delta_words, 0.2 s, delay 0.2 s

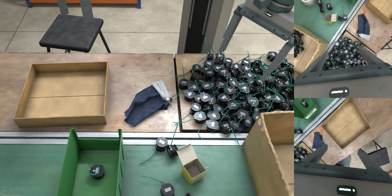R -217 473 702, 0 100 0, -70 0 71, 128. L 269 484 528, -17 98 -4, -69 -9 72, 128. Camera 763, 1 77 63, 100 -1 0

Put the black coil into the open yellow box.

R right 0 tipaway 0 L left 14 down 29 near 46 tipnear 1 cw 5 tipleft 5
